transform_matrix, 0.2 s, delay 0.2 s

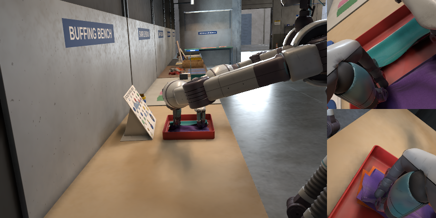R 611 -329 48, -1 -1 -100, -22 98 -1, 0, tips 22 51 151, 30 69 154, 6 67 153. L 754 -290 50, 1 0 -100, -21 98 0, 0, tips 21 -52 152, 30 -70 154, 6 -68 153. Base. Camera 272 1367 586, 31 -92 -24, -95 -31 -5
right matrix: -0.975 -0.220 -0.008 0.611 -0.220 0.975 -0.008 -0.329 0.009 -0.006 -1.000 0.048; gripper: 0.000; thumb: 0.022 0.051 0.151; index: 0.030 0.069 0.154; middle: 0.006 0.067 0.153
left matrix: -0.977 -0.214 0.006 0.754 -0.214 0.977 0.003 -0.290 -0.006 0.002 -1.000 0.050; gripper: 0.000; thumb: 0.021 -0.052 0.152; index: 0.030 -0.070 0.154; middle: 0.006 -0.068 0.153
base: 0.000 0.000 0.000

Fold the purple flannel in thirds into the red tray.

right matrix: -0.975 -0.220 -0.008 0.613 -0.220 0.975 -0.008 -0.338 0.009 -0.006 -1.000 0.049; gripper: 0.014; thumb: 0.022 0.040 0.154; index: 0.030 0.075 0.155; middle: 0.006 0.076 0.155
left matrix: -0.977 -0.214 0.006 0.756 -0.214 0.977 0.003 -0.300 -0.007 0.002 -1.000 0.051; gripper: 0.014; thumb: 0.021 -0.040 0.154; index: 0.030 -0.076 0.155; middle: 0.006 -0.075 0.155
